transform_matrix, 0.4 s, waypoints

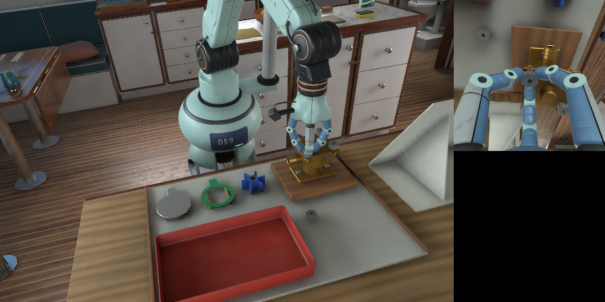R 476 102 136, -1 0 -100, -90 43 1, 19, tips 0 -18 146, 16 8 146, -15 9 146. Base. Camera 1073 -208 593, -81 15 -56, 24 97 -8
matrix: -0.431 -0.902 -0.007 0.476 -0.902 0.431 0.002 0.102 0.001 0.007 -1.000 0.136; gripper: 0.019; thumb: 0.000 -0.018 0.146; index: 0.016 0.008 0.146; middle: -0.015 0.009 0.146
base: 0.000 0.000 0.000

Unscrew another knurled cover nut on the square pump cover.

matrix: -0.928 -0.373 -0.002 0.476 -0.373 0.928 0.006 0.103 0.000 0.006 -1.000 0.143; gripper: 0.028; thumb: 0.000 -0.021 0.146; index: 0.019 0.010 0.146; middle: -0.018 0.010 0.146
